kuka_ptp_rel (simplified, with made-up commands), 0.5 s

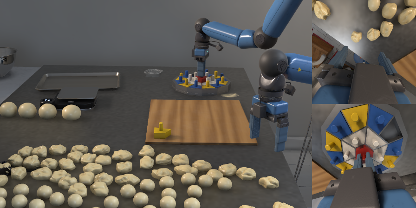R joints 70 21 78 0 -99 -23, 248 -666 67, 0 0 -100, -73 -68 0, 14. L joints -4 27 79 0 -105 4, 591 178 122, 0 0 -100, 0 -100 0, 94. Torso joints 721. Base. Camera 1429 1078 644, -45 -83 -33, -88 47 0

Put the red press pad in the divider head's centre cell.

R: PTP_REL {A1 0.00, A2 0.01, A3 -2.19, A4 -0.01, A5 2.18, A6 0.00}
R: GRIP(6.6)
